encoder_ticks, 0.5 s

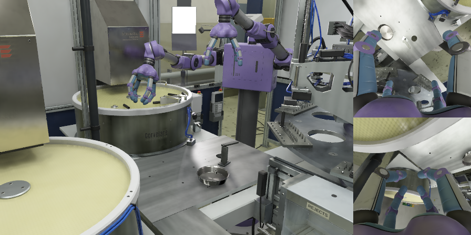R joints 85 4 24 32 -95 -38, 934 -309 342, 51 1 -86, 38 89 24, 48, tips 0 -34 179, 34 0 179, 0 33 179, -34 0 179. L joints 116 -17 2 118 159 -162, 699 34 533, 0 0 -100, -37 -93 0, 195, tips 0 110 179, 110 0 179, 0 -110 179, -110 0 179. Camera 2177 558 732, -84 -44 -31, -47 88 1
3018,2096,2326,2411,969,1610,48,0,-34,179,34,0,179,0,33,179,-34,0,179,3362,1856,2074,3394,3859,200,195,0,110,179,110,0,179,0,-110,179,-110,0,179

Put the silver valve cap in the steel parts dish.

3039,2202,2310,2479,956,1579,47,0,-34,179,35,0,179,1,34,180,-34,-1,179,3360,1855,2078,3387,3865,194,195,0,110,179,110,0,179,0,-110,179,-110,0,179
